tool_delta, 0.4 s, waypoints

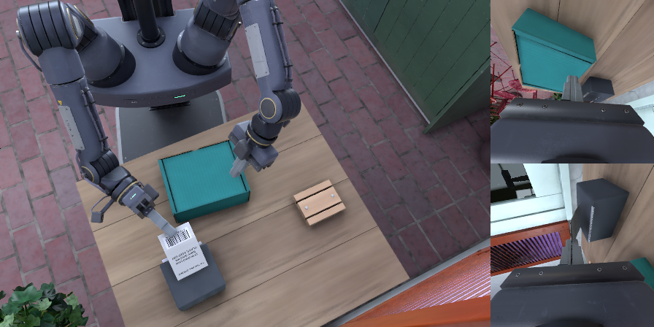R -131 946 241, 75 19 -63, -9 98 18, 0. L 16 942 389, -39 87 -31, 62 -1 -79, 0. Base. Camera 1073, 4 92 40, 100 -4 0

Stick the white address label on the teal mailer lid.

R370506412504509505499 L500500500 B500500500
